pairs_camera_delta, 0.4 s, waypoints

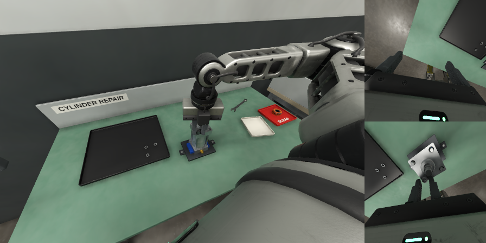R 57 33 421, 0 71 71, 100 0 1, 20. L -409 105 213, 0 71 71, 84 -38 39, 110. Base. Head -33 45. Camera 478, 0 -71 -71

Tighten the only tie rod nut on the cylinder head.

R: position x=+2 y=-1 z=+0 rotation rx=+0.0 ry=-24.1 rz=-23.9 | L: position x=+0 y=+0 z=+0 | base forward=+0 left=+0 turn_left=+0.0 | head pan=+0.1 tilt=+0.0
